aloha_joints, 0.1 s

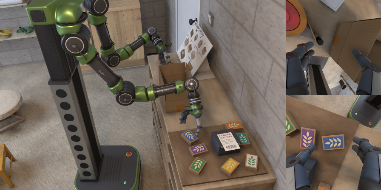R joints -6 23 76 -42 -90 -128, 597 -257 100, -23 -16 -96, -57 82 0, 98, tips 0 -58 145, 12 57 147, -12 57 147. L joints 38 0 106 71 -101 96, 477 312 148, 31 -37 -88, 38 -79 47, 99, tips 0 59 145, 12 -58 146, -12 -58 147. Torso joints 725. Base. Camera 503 -1363 1193, -10 78 -61, 99 6 -8
[0.657, -0.003, 1.857, 1.233, -1.768, 1.684, 0.79, 0.000, 0.059, 0.145, 0.012, -0.058, 0.146, -0.012, -0.058, 0.147, -0.106, 0.409, 1.323, -0.724, -1.565, -2.236, 0.77, 0.000, -0.058, 0.145, 0.012, 0.057, 0.147, -0.012, 0.057, 0.147, 0.725, 0.000, 0.000, 0.000]

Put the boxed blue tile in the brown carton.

[0.657, -0.003, 1.857, 1.233, -1.768, 1.684, 0.79, 0.000, 0.059, 0.145, 0.012, -0.058, 0.147, -0.012, -0.058, 0.147, -0.106, 0.417, 1.227, -0.727, -1.499, -2.178, 0.70, 0.000, -0.053, 0.145, 0.012, 0.055, 0.147, -0.012, 0.055, 0.147, 0.725, 0.000, 0.000, 0.000]
